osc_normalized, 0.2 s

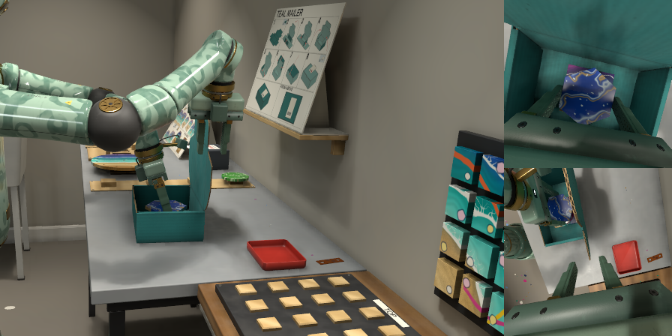R 585 -177 237, 1 21 -98, 100 -5 0, 40. L 517 -5 58, 31 -2 -95, -7 -100 0, 89. Base. Camera 293 -1300 468, 32 92 -23, 95 -31 7

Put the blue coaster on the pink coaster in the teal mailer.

[0.000, 0.000, 0.000, 0.000, 0.000, 0.000, 0.26, 0.003, -0.004, -0.094, 0.000, 0.000, 0.000, -0.51, 0.000, 0.000, 0.000]
